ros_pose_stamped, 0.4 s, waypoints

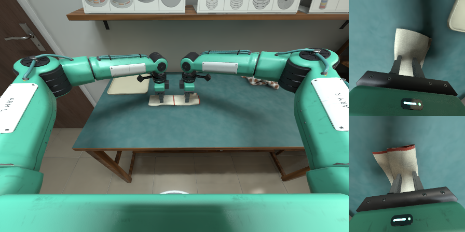R 660 -72 810, 0 0 -100, -100 -2 0, 30. L 657 71 810, 1 -1 -100, 100 3 0, 31. Base. Head 0 50. Camera 131 0 1286, 64 0 -77, 0 -100 0
right_pose: {position: {x: 0.6602, y: -0.0715, z: 0.8101}, orientation: {x: -0.715, y: 0.699, z: 0.000, w: 0.002}}
right_gripper: {position: 0.0304}
left_pose: {position: {x: 0.6574, y: 0.0708, z: 0.8101}, orientation: {x: 0.697, y: 0.717, z: -0.001, w: 0.005}}
left_gripper: {position: 0.0306}
base: {forward: 0.0000, left: 0.0000, turn_left: 0.000}
head: {pan: -0.002, tilt: 0.874}

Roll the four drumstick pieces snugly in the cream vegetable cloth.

right_pose: {position: {x: 0.6660, y: -0.0723, z: 0.8079}, orientation: {x: -0.715, y: 0.699, z: -0.001, w: 0.002}}
right_gripper: {position: 0.0303}
left_pose: {position: {x: 0.6636, y: 0.0709, z: 0.8074}, orientation: {x: 0.694, y: 0.719, z: 0.001, w: 0.007}}
left_gripper: {position: 0.0266}
base: {forward: -0.0001, left: 0.0000, turn_left: 0.000}
head: {pan: -0.002, tilt: 0.871}
